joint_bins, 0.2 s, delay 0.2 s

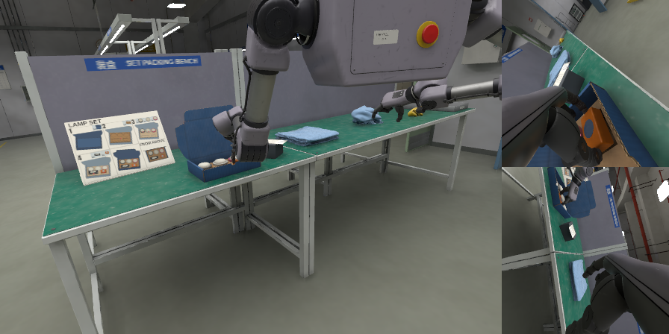R joints -35 62 130 8 -22 0, 436 -360 201, 62 -23 -75, 56 79 23, 56, tips 15 -2 124, 25 95 126, 5 43 74, -11 40 66, -27 37 59. L joints 18 8 88 33 -73 -68, 578 265 46, 28 16 -95, -48 87 0, 40, tips 16 -9 124, 24 -85 126, 5 -45 63, -12 -43 56, -28 -40 51. Torso joints 499. Base. Camera -589 381 410, 93 -13 -33, -16 -98 -7

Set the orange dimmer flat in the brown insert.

128 128 128 128 128 128 150 128 128 128 128 128 128 128 128 128 128 128 128 128 128 128 127 128 128 128 129 128 67 128 128 128 128 128 128 128 128 128 128 128 128 128 128 128 128 128 128 128
